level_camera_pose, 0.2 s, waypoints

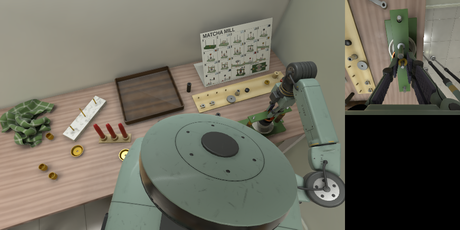R 418 790 480, 0 100 0, 23 0 -97, 18. Base. Camera 941, -1 86 51, 100 1 0
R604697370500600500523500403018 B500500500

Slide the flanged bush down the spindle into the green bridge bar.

R604698370500600499523499403029
